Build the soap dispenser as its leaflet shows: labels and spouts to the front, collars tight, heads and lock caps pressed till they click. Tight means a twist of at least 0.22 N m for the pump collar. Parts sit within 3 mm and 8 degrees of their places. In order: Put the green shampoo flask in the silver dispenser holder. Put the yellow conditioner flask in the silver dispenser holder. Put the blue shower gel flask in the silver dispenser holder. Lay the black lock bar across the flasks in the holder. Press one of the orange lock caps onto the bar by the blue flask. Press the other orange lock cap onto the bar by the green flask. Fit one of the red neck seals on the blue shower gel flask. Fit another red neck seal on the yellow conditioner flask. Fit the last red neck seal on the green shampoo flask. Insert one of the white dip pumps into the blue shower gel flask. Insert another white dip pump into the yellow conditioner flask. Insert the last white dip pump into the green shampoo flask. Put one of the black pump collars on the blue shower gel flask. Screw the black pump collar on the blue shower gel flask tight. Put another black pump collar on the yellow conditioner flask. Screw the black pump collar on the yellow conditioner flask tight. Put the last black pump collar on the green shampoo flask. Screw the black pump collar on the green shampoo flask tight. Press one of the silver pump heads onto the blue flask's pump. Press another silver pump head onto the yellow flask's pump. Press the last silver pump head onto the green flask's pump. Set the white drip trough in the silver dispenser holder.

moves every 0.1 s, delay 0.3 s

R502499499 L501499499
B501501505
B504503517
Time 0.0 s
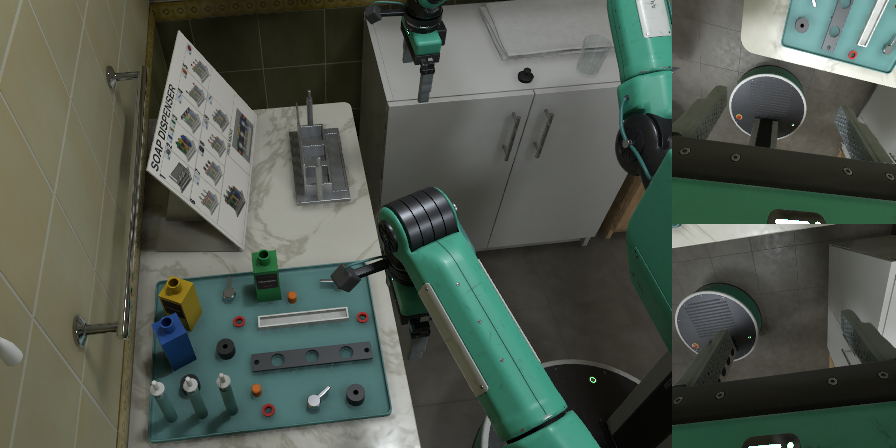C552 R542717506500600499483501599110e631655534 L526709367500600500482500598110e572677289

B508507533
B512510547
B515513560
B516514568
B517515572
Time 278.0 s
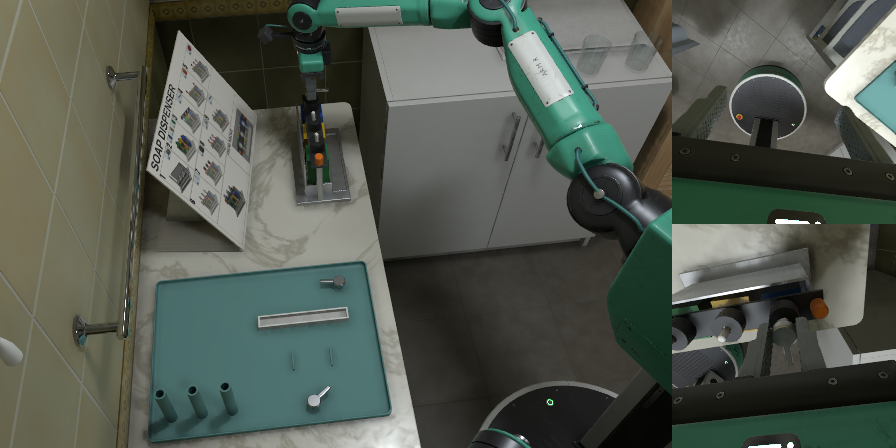C552 R488751535499600500489500599025e576678505 L537709295500600500443500583110e611676242

hold
hold
hold
R502505499500500499514
R502498499500500499512
R501488499
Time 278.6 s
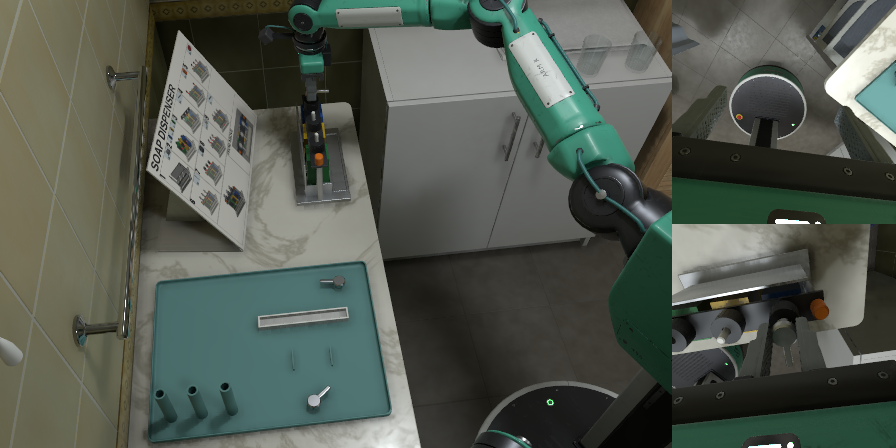C552 R489751535498600500489500599025e576678505 L538709295500600500443500582110e610676242

R502477496500499500500
R503472481500497500500
R504473463500496500513
R504486449500494500500
R502497445500493500500
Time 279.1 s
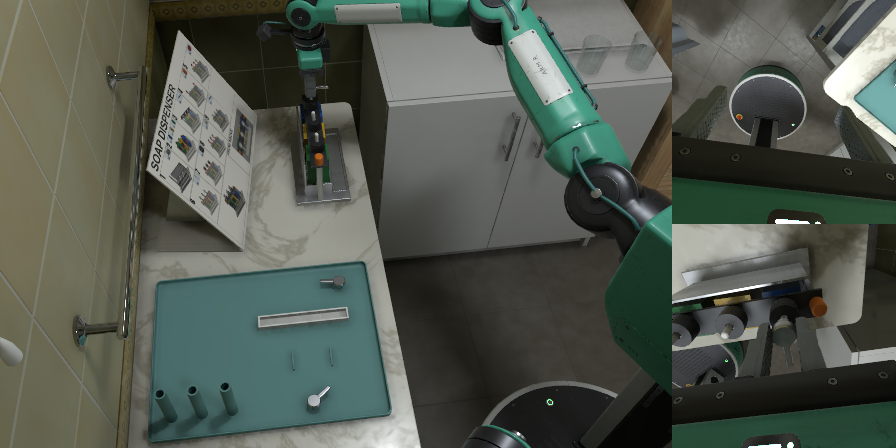C552 R489745532499600500487500599037e578675505 L537708295500600500444500583110e611676241

R502503442499493500500
R503505442499492500503
R503505442499492500500
R503506441500491500500
R503508442500491500500
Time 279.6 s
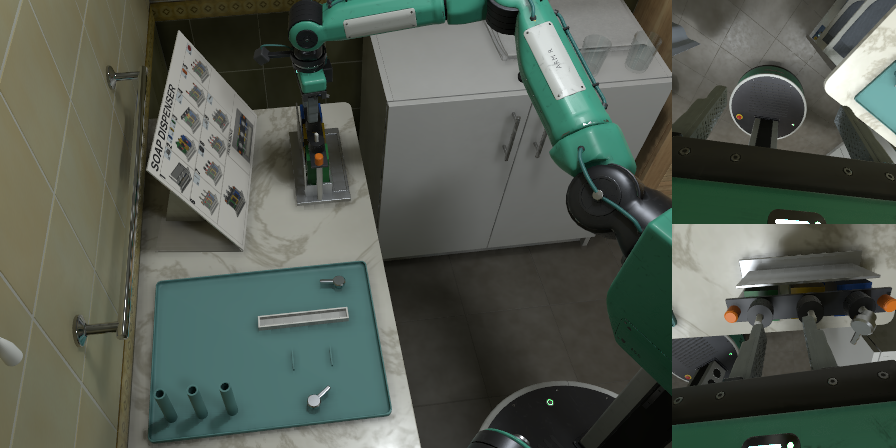C552 R489743504500600500475500597041e582670505 L537709295500600500444500583110e611676242

R503510443499491500500
R503510443499490500500
R503510442499490500503
R503510443500490500500
R503511443500490500500
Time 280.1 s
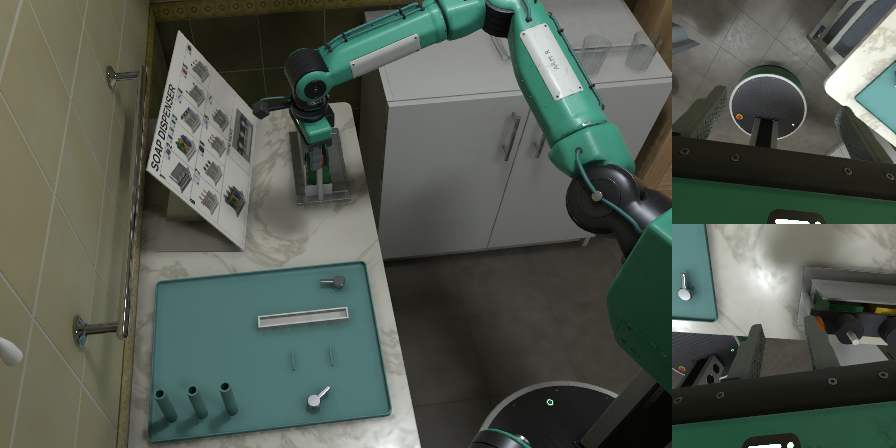C552 R490748474500600500460500592041e577673504 L537709295500600500443500583110e611676242

R503512444499490500500
R503512444499490501500
R503512444500490501500
R503513443500490500500
R503513444500490500500
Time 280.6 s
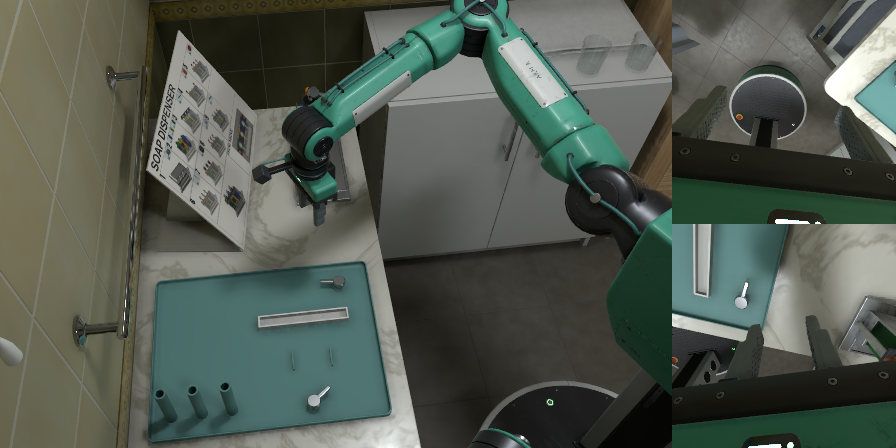C552 R490754445500600500444500583044e564683501 L537709295500600500444500583110e611676242

R503514444499490500500
R503514444499491500500
R503515444500491500500
R502515444500491501500
R502516445500491501500
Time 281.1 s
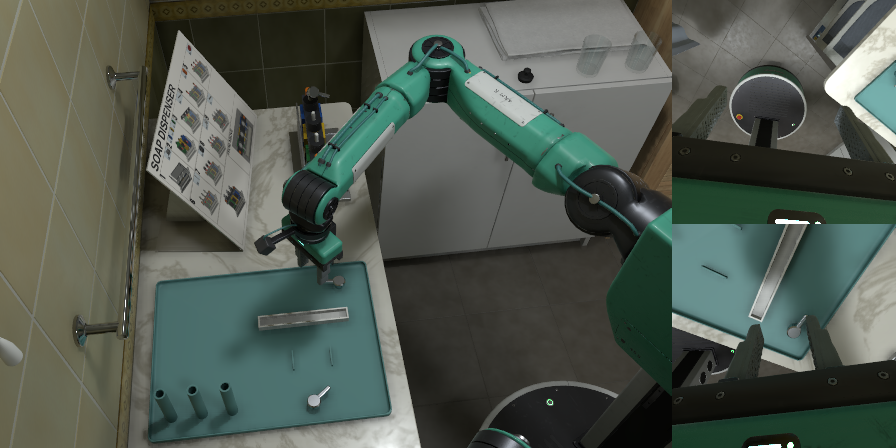C552 R491762415500600500430500572044e546706491 L537709295500600500444500583110e611676242

R503517445500492501500
R503518446500493500500
R503519448500494500500
R503519452500494500500
R503518464500495501500
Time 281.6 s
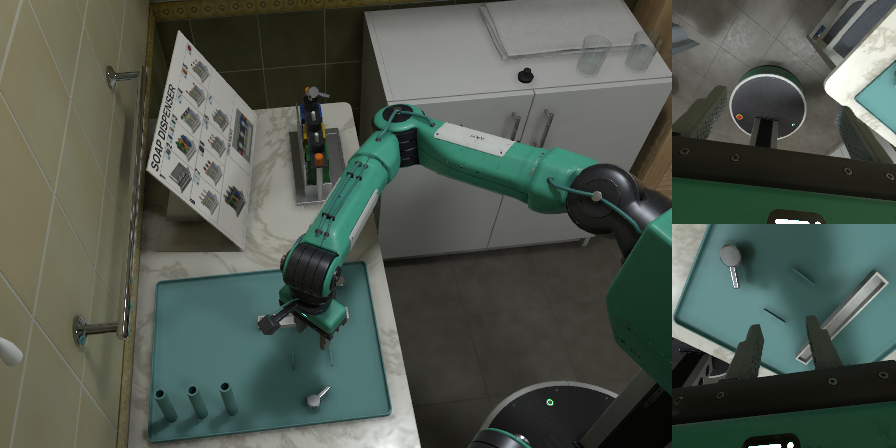C552 R492771387500600500420500560044e532728470 L537709295500600500444500583110e611676242

R502515477499497501500
R501508490
R501502497
hold
hold
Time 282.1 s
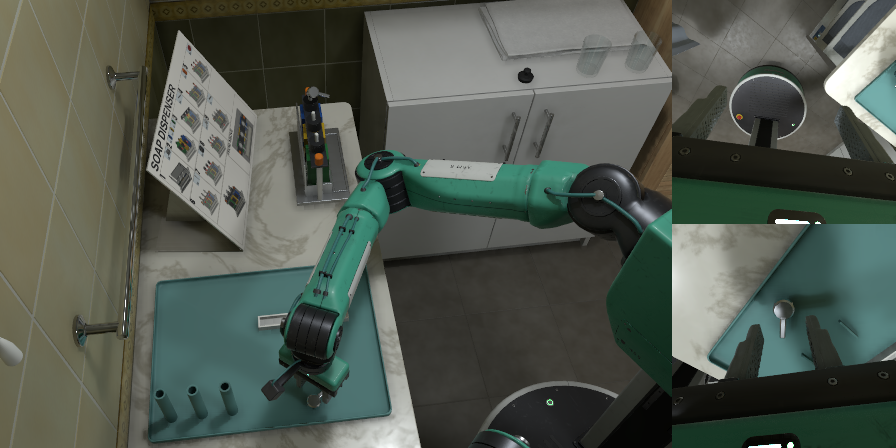C552 R492780370500600500416500555044e527737456 L537709295500600500444500583110e611676242

R502494510500502501500
R501489522500504502500
R501484536499507504500e511479534
R501482545499509505500
R501481550499511505500
R500482552499512505500
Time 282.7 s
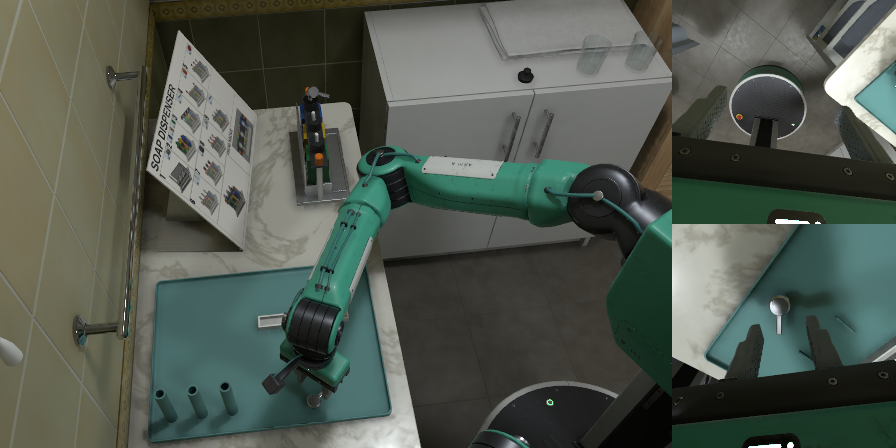C552 R492778376498600500418498558044e530733464 L537709295500600500443500583110e611676242

R500482552500513506500
R500482552501514507500
R500482553501515507500
R500482553501516507503
R500483553501516507500
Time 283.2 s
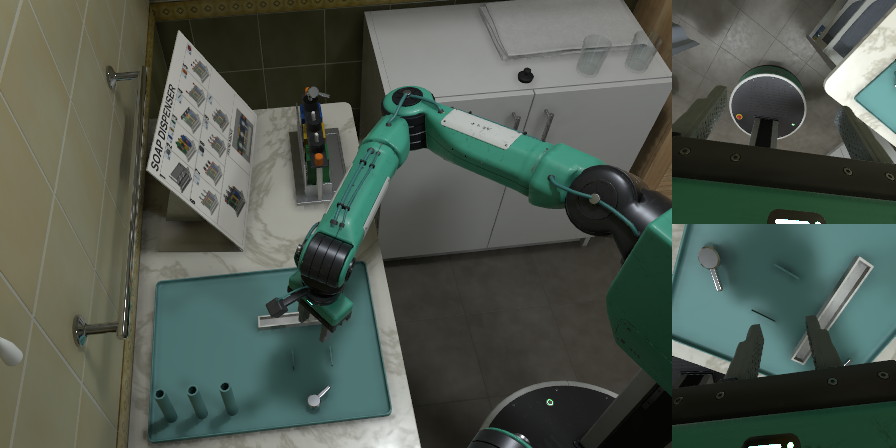C552 R491769403487599500433491574044e543712487 L537709295500600500443500583110e611676242

R501484553502516508496
R500483554503516508500
R500483554503517507500e532462511
R500483555503517507500
R500483556504517507500
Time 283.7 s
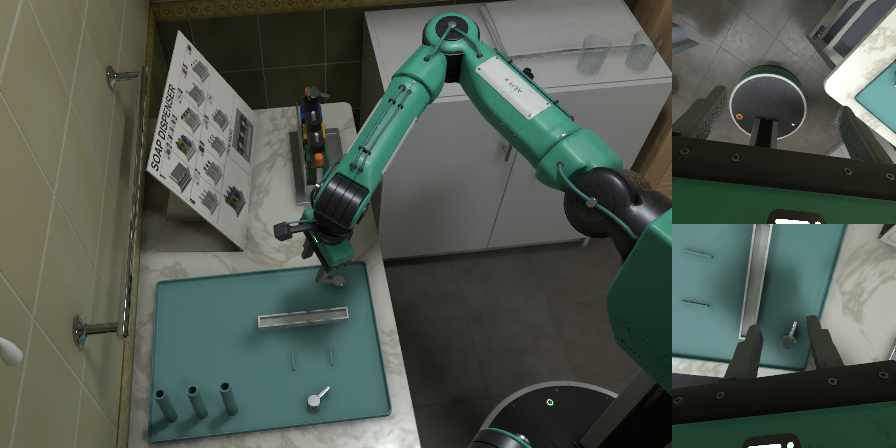C552 R491760431474596509459481589043e561683499 L537709295500600500443500583110e611676242

R501484555505517507500
R501484555506517507500
R501484555506517506500
R501484555506517506500
R502485556506516505500
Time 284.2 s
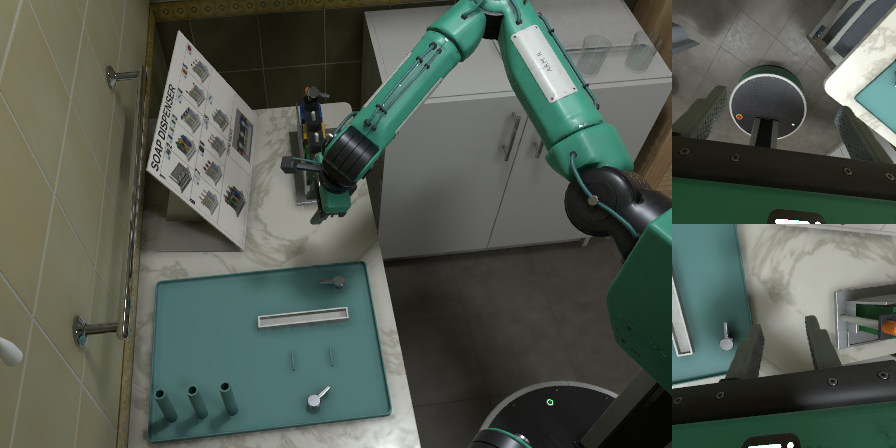C552 R491752459467591525491471595043e577667502 L537709295500600500444500583110e611676242

R502486556507515505500
R502486555507515504500
R502486556507515504500
R502488555506513503500
R502489556506513503500
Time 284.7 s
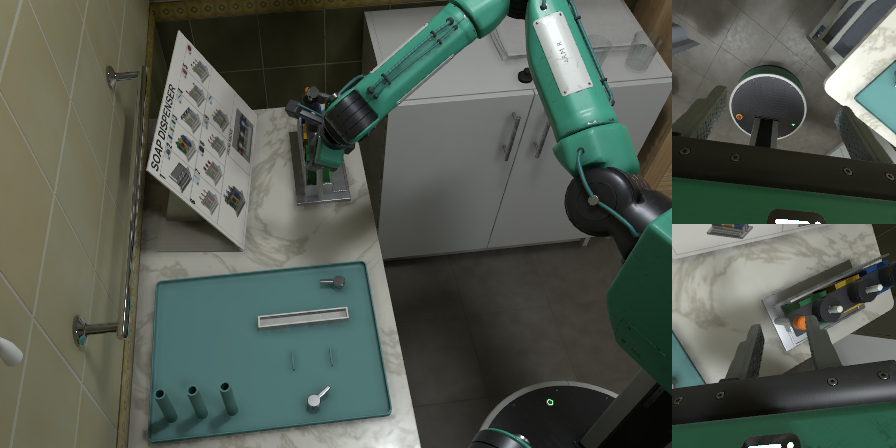C552 R491745489469584544521461590043e585659501 L537709295500600500443500583110e611676242

R502492554505511502500
R501495549505510502500
R501500538504507501500
R501504524503505501500
R501504512
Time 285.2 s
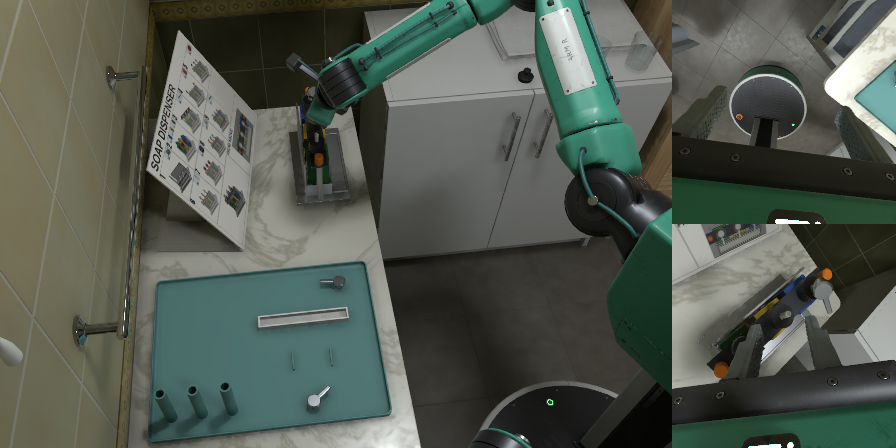C552 R491740518477578558542454578043e587657501 L537709295500600500444500583110e611676242

hold
hold
hold
R501502505497498501503
R500507512495496503500
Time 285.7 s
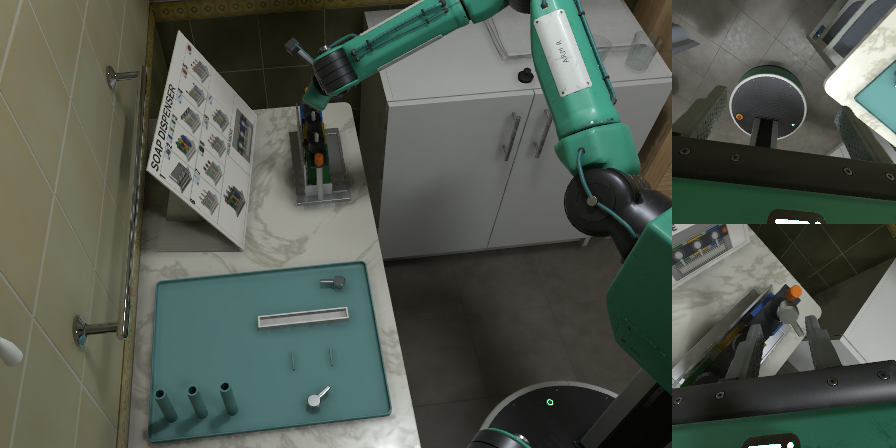C552 R491742527480576562548452574043e586658501 L537709295500600500444500583110e611676241

R498511515495496503495
R497513513
R497512509498499500500
R498509506
R500503503e498507502
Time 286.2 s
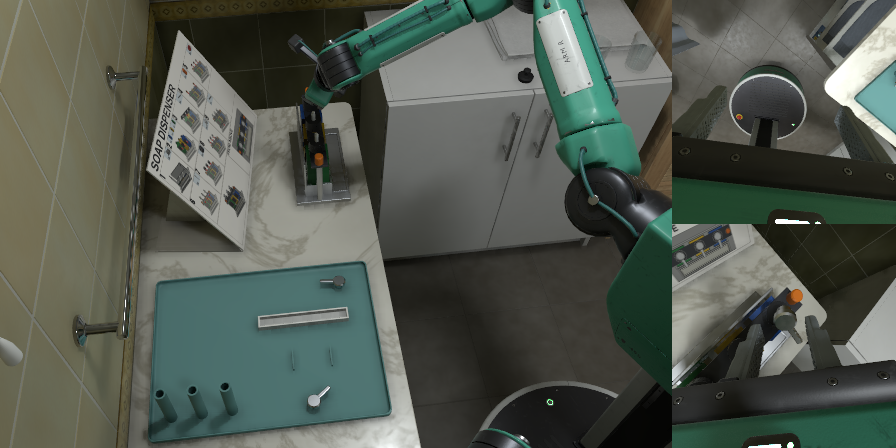C552 R490745532475578557546458578040e587660502 L538708295500600500444500583110e611676242

hold
R502498500
R502499500500500501474
R501499500
hold
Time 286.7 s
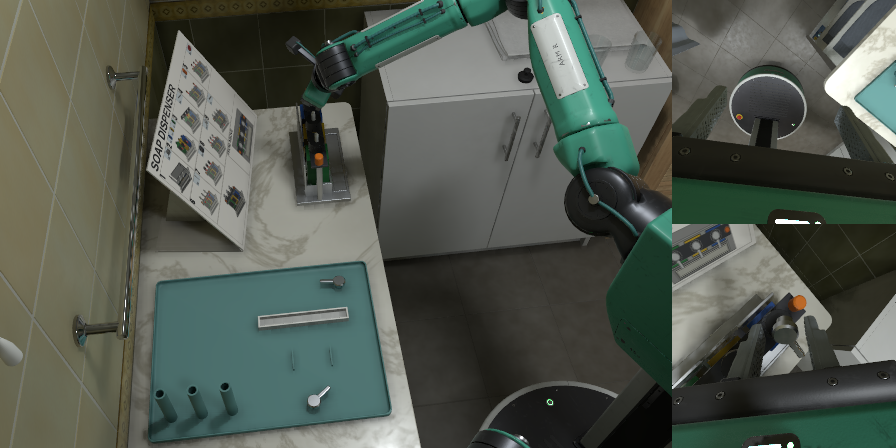C552 R489749534475579556545459579040e587662503 L537709295500600500444500583110e611676242

hold
hold
hold
R503493498498500498500
R504489497496499496500
R503489499492499493500
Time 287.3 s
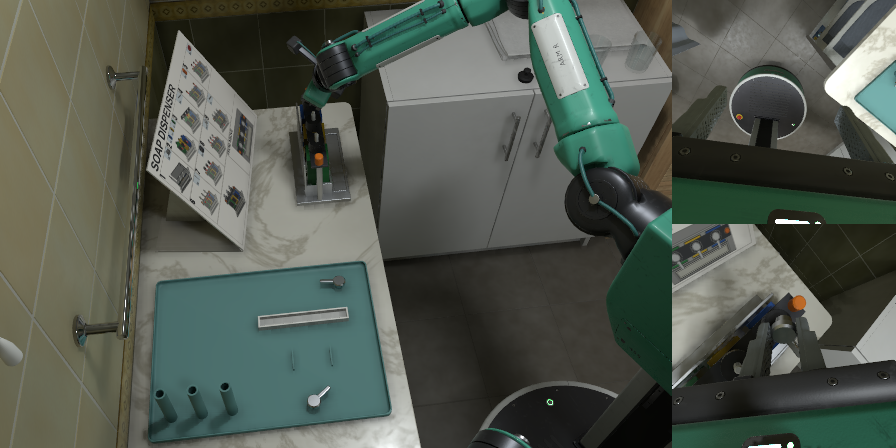C552 R489749534474579556545459579025e587662503 L537709295500600500444500583110e611676242

R502494501488499490500
R500496502486498489500
R500498502486498489500
R500497501487498489500
R501498501487498488500
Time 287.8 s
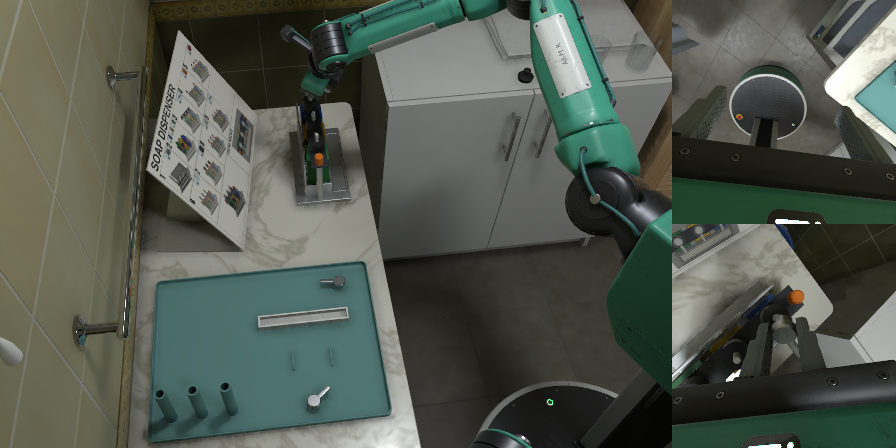C552 R490746534485590541538467586025e586664503 L537709295500600500443500583110e611676242

R501498501487498488500
R501500501487498489500
R501501502487498489500
R500501502486498489500
R500501502487498489500
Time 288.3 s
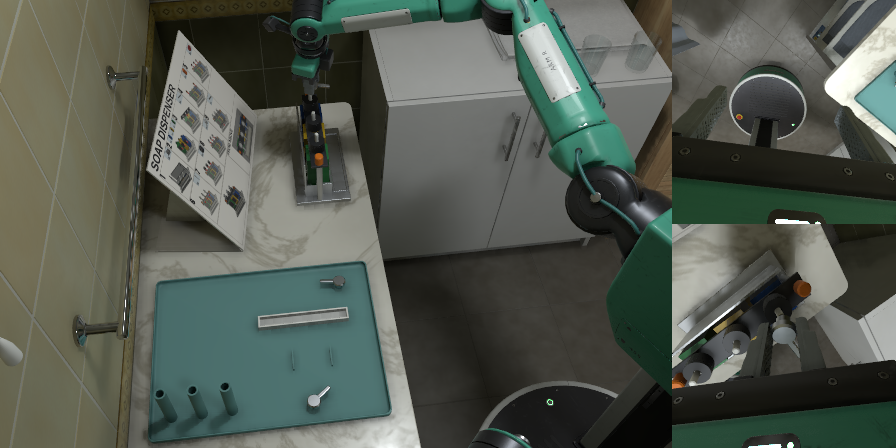C552 R489745534503599517529483594025e578672504 L537709295500600500444500583110e611676242

R501501501488498489500
R502500500492499493500
R502500500
hold
hold
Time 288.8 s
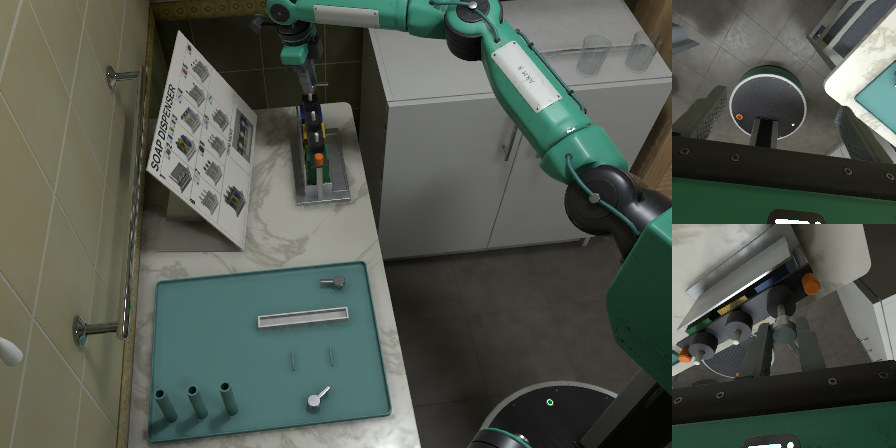C552 R489746535520598495524500597025e564684501 L537709295500600500444500583110e611676241

hold
hold
R501499499
R502499498500499499500
R502500498499499499500
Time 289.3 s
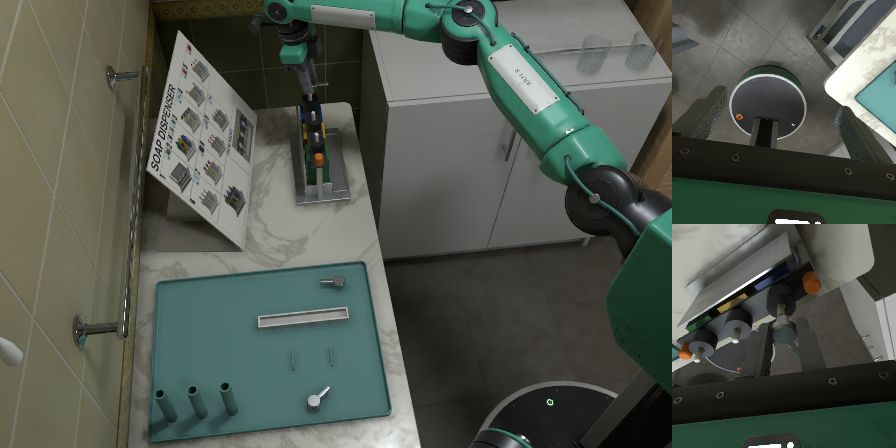C552 R489746535520598495525500597025e564685501 L537709295500600500443500583110e611676241

R502503499
R502504499
R502504499
R502504499
R502504499
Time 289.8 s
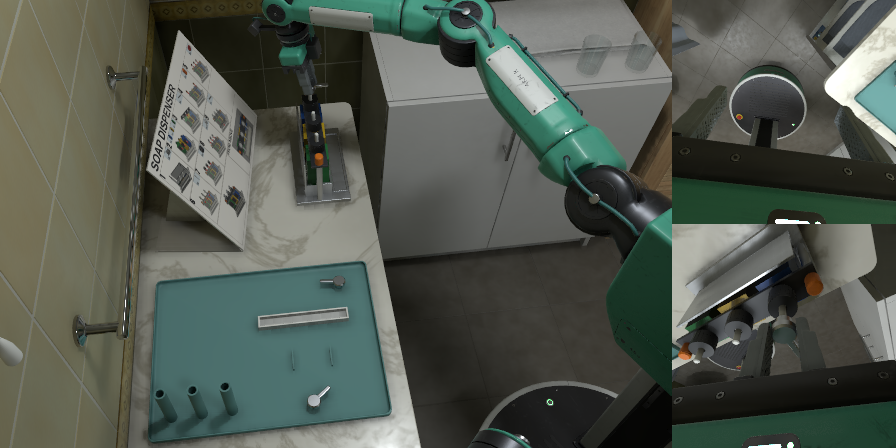C552 R489748534521598494524501597025e563685501 L537709295500600500444500583110e611676241

R501505499
R501506499
R502507499
R502508499
R502509499
